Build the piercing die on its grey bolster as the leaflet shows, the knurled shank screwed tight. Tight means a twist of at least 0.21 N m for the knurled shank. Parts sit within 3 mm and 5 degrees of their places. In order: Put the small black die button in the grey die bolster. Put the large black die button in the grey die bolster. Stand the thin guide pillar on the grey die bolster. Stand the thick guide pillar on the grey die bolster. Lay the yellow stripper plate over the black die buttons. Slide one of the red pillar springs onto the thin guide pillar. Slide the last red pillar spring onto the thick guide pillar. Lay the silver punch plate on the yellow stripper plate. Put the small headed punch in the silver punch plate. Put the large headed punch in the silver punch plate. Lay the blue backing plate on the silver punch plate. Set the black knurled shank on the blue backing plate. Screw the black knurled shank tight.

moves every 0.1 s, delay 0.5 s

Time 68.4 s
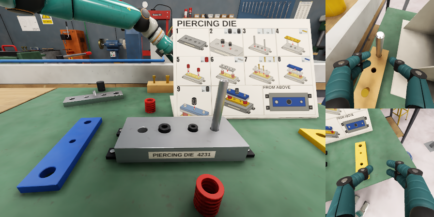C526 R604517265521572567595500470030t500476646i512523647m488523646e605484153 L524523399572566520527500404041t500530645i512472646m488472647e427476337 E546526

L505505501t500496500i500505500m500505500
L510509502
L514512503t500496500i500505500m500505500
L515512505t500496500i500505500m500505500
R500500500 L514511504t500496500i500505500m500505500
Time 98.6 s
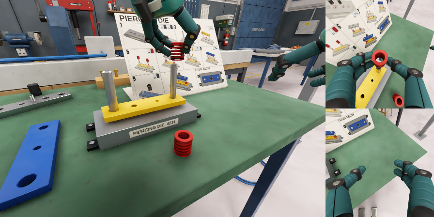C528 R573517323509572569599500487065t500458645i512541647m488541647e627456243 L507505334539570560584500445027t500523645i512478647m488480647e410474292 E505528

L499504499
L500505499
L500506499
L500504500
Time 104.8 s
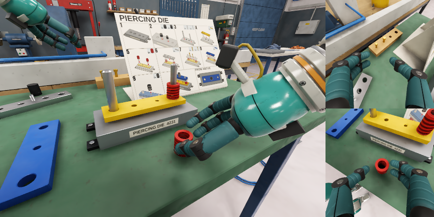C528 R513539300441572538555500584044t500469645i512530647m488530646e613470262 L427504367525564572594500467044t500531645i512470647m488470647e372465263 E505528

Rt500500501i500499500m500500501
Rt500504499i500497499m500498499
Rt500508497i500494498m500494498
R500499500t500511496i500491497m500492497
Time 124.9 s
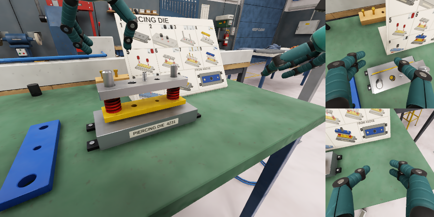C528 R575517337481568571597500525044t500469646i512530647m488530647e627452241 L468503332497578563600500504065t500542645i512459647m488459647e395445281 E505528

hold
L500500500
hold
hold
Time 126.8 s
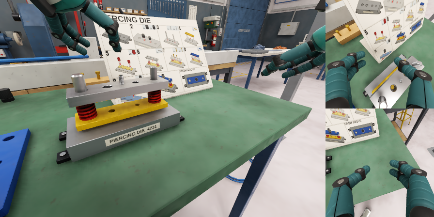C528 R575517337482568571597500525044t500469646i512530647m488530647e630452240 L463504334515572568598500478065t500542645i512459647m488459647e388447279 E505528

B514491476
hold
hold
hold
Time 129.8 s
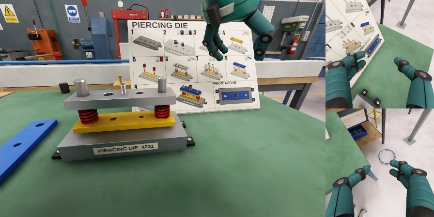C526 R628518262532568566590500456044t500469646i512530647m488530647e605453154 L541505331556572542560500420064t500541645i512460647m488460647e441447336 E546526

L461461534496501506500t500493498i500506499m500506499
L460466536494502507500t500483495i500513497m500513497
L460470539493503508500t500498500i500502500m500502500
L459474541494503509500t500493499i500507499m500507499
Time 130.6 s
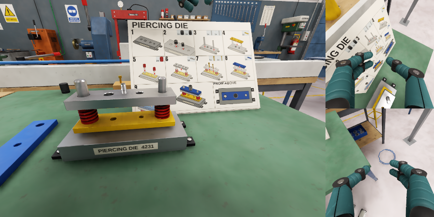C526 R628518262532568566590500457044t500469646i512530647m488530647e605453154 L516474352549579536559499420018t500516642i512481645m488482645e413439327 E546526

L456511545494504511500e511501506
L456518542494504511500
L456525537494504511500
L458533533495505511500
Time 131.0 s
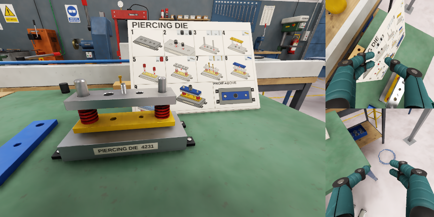C526 R628518262532568566590500457044t500469646i512530647m488530647e605453154 L498466370539588525556499417027t500522645i512478646m488478647e411438326 E546526

L459540528495505511500
L462544522496504510500
L467550516496504509500
L471554512496504509500
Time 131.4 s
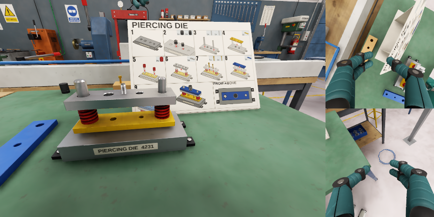C526 R628518262532568566590500456044t500469646i512530647m488530647e605453154 L478472389526595514550499413030t500524645i512477647m488477647e416440328 E546526

L479556507497504509500
L486555504498504507500
L492545502499502504500e504511505
L496532501
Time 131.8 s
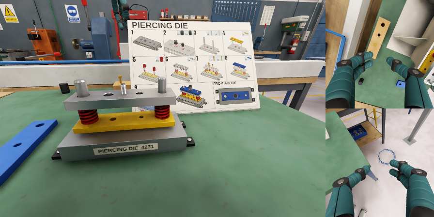C526 R628518262532568566590500456044t500469646i512530647m488530647e605453154 L461490400512599505544500410030t500524645i512477647m488477647e420445332 E546526

L499519500500500500500
L500511500
L501505500
hold
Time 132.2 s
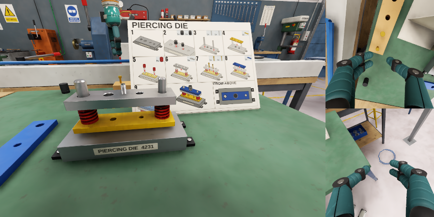C526 R628518262532568566590500456044t500469646i512530647m488530647e605453154 L452514402501600500539500408030t500524645i512477647m488477647e422452334 E546526

L500500500
hold
hold
hold
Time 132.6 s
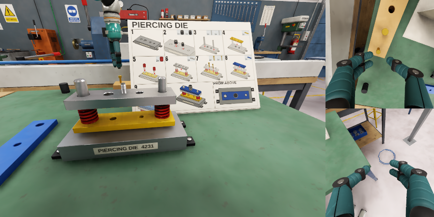C526 R628517262532568566590500456044t500469646i512530647m488530647e605453154 L452521402500600500539500408030t500524645i512477647m488477647e423454335 E546526

L500506500t500495500i500505500m500505500
L501513500
L501518500t500495500i500505500m500505500
L501519501t500495500i500505500m500505500
L500517501t500495500i500505500m500505500
L500513500t500495500i500505500m500505500
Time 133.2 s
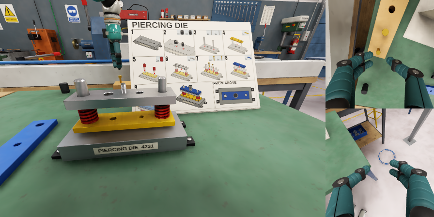C526 R628518262532568566590500456044t500469646i512530647m488530647e605453154 L452521402500600500539500408030t500524645i512477647m488477647e423454335 E546526

L500508500t500495500i500505500m500506500
L500505500t500495500i500505500m500506500
Lt500495500i500506500m500506500
Lt500499500i500501500m500501500
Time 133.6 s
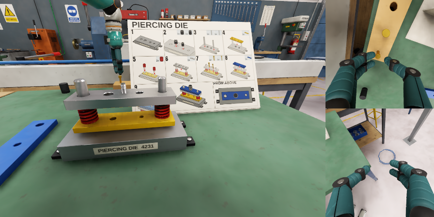C526 R628518262532568566590500457044t500469646i512530647m488530647e605453154 L452529403500600500539500408017t500517645i512484647m488483647e424457335 E546526

Lt500496498i500503498m500503498
Lt500493496i500506497m500506497
Lt500491495i500508496m500507496
L500498500m500506497
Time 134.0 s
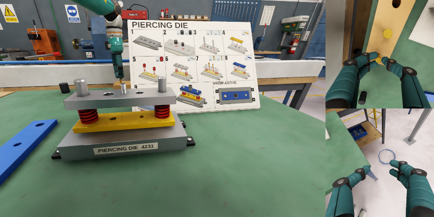C526 R628518262532568566590500457044t500469646i512530647m488530647e605453154 L452532403500600500539500408005t500512646i512489647m488489647e424458336 E546526

L500495500t500492497i500508497m500506498
L500487500t500492497m500507498
L500479499
L498473496
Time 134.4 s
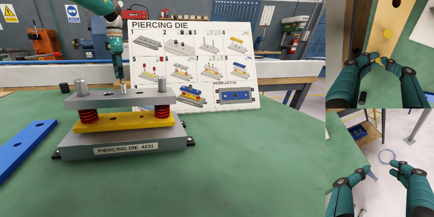C526 R628518262532568566590500456044t500469646i512530647m488530647e605453154 L452532403500600500539500408003t500510645i512490646m488491646e424458336 E546526

L495469491500499501500
L491464480499497502500
L488460469499495502500
L493458460499493502500
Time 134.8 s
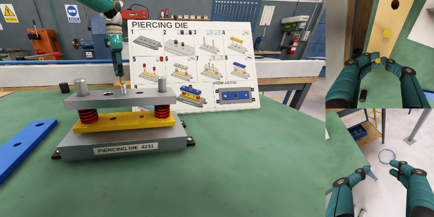C526 R628518262532568566590500457044t500469646i512530647m488530647e605453154 L452527402500600500539500408002t500510645i512491646m488491646e423456335 E546526

L500458455498492502500
L510463452498492503500
L517469449498493503500
L522475447498495502500
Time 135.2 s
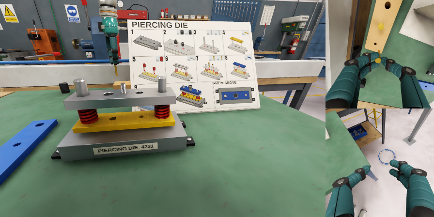C526 R628518262532568566590500457044t500469646i512530647m488530647e605453154 L449512394498600500542500409002t500510645i512491646m488491646e413448330 E546526

L525482446498496501500
L529488445499498500500
L532493445499501499500
L534499445499504499500
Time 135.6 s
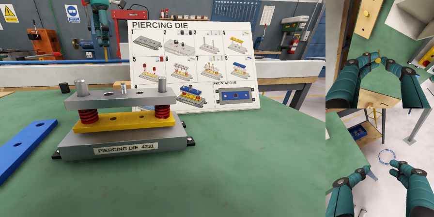C526 R628518262532568566590500457044t500469646i512530647m488530647e605453154 L452496374495600498552501415002t500510645i512491646m488491646e403443322 E546526

L535504445500506498500
L534508447500507498500
L534512447500508497500e517495509
L533518451500508497500
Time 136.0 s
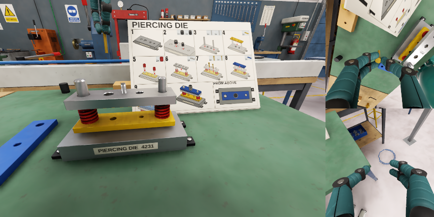C526 R628518262532568566590500456044t500469646i512530647m488530647e605453154 L463490351495600498554501416002t500510645i512491646m488491646e400442320 E546526

L530521456500507497500
L522521467499505498500
L514518480
L507513490500501499500
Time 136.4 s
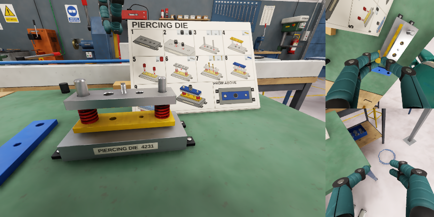C526 R628518262532568566590500456044t500469646i512530647m488530647e605453154 L478494327497600500546501411002t500510645i512491646m488491646e405441323 E546526

L503509496
L501504499
hold
hold
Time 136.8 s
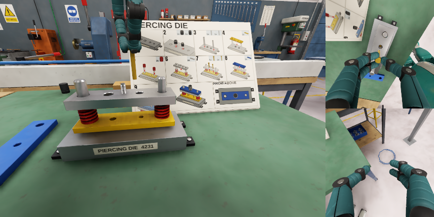C526 R628518262532568566590500456044t500469646i512530647m488530647e605453154 L487502313499600500539500408002t500510645i512491646m488491646e415441328 E546526

L500500500
hold
L500502501
L500503503
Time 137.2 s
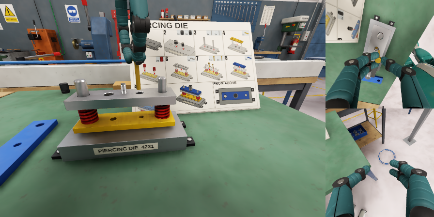C526 R628518262532568566590500457044t500469646i512530647m488530647e605453154 L488504312500600500538500408002t500510645i512491646m488491646e416441329 E546526

L500504504500500501500
L499504504
L499505503
L500505502501500500500
L500505501
L500505500
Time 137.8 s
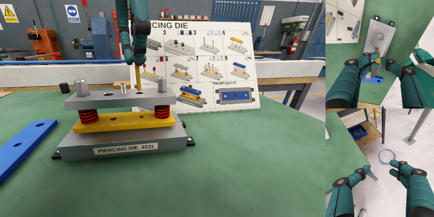C526 R628518262532568566590500456044t500469646i512530647m488530647e605453154 L488505313500600500539500408002t500510645i512491646m488491646e416441329 E546526

L500505500
L500505500
L500506500
L500506500
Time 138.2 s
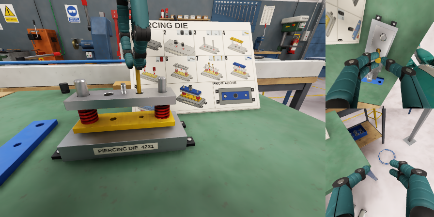C526 R628518262532568566590500456044t500469646i512530647m488530647e605453154 L488507314499600501539501408002t500510645i512491646m488491646e416442329 E546526

L500506500
L500505500
L500505500
L500505500
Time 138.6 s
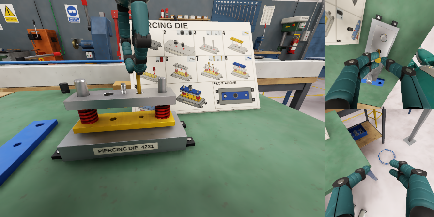C526 R628518262532568566590500457044t500469646i512530647m488530647e605453154 L488510314499600501539501408002t500510645i512491646m488491646e416443329 E546526

L500505500
L500506500
L500506500
L500505500
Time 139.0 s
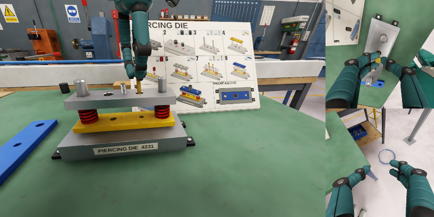C526 R628518262532568566590500457044t500469646i512530647m488530647e605453154 L488512314499600501539501408002t500510645i512491646m488491646e416444330 E546526

L500505500
L500506500
L500506499
L500505499
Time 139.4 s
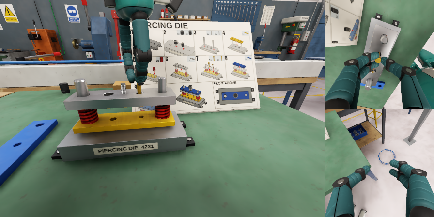C526 R628518262532568566590500457044t500469646i512530647m488530647e605453154 L488515314499600501539501408002t500510645i512491646m488491646e417444330 E546526

L500505500
L500505500
L500503500
L500500500
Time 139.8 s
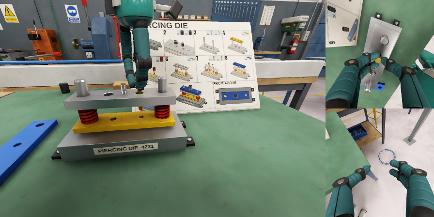C526 R628518262532568566590500457044t500469646i512530647m488530647e605453154 L488517314499600501539501408002t500510645i512491646m488491646e417445331 E546526

hold
hold
hold
hold
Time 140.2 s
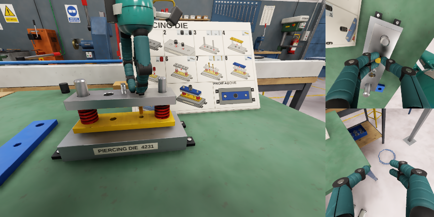C526 R628518262532568566590500457044t500469646i512530647m488530647e605453154 L488519314499600501539501408001t500510645i512491646m488491646e417446331 E546526

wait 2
L500501500t500495498i500504498m500504498
Lt500501499i500498499m500498499
L500499500t500506500i500494500m500494500
L500496500t500507501i500494501m500494500
L500490500t500507501i500495501m500494501
L500481500t500503501i500498501m500497501
L500474500m500499500
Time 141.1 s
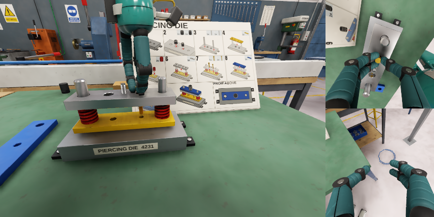C526 R628518262532568566590500457044t500469646i512530647m488530647e605453154 L488519314499600501539501408002t500510645i512490646m488491646e417446331 E546526

L503477503501499499500t500499500
L509483508502497496500
L520490516504494490500
L530494524507492485500
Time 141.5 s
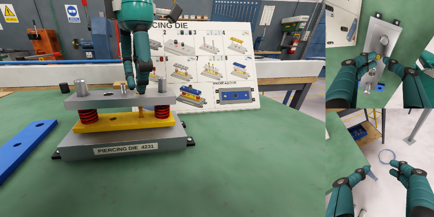C526 R628518262532568566590500457044t500469646i512530647m488530647e605453154 L488516314499600501538501408016t500517645i512484647m488484647e417444330 E546526

L536497529510490481500
L539498530512488479500
L539500530514487478500
L539500531515487478500e512504505
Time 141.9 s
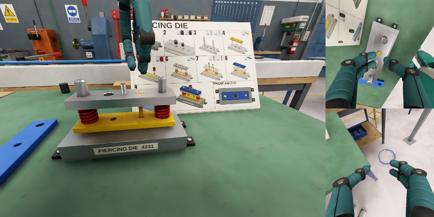C526 R628518262532568566590500456044t500469646i512530647m488530647e605453154 L491507316504600503541502409016t500517645i512484647m488484646e416443329 E546526

L539501530515487480500
L538501528515489483500
L531502522511492487500
L521501515507495492500
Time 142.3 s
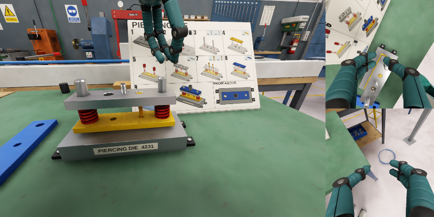C526 R628518262532568566590500456044t500469646i512530647m488530647e605453154 L509505331532592524558501418016t500517645i512484647m488484646e418445331 E546526

L510500508504497496500
hold
hold
hold
